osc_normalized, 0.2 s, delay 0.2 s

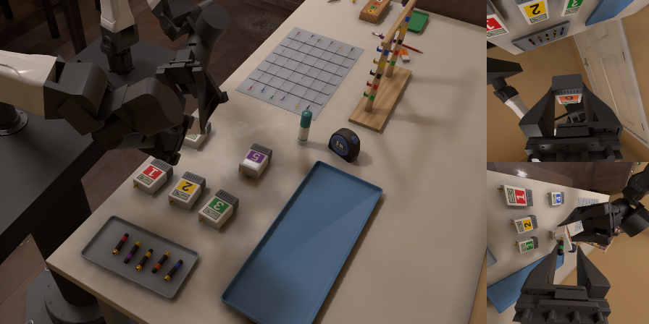R 384 -9 251, 8 78 -62, 10 61 79, 36. L 401 71 180, 25 -92 -29, 94 16 29, 49. Camera 755 -521 811, -25 63 -73, 91 41 4

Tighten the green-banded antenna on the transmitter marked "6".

[0.003, -0.007, -0.059, -0.060, -0.496, 0.415, 0.05, 0.000, 0.000, 0.000, 0.000, 0.000, 0.000, -0.19]
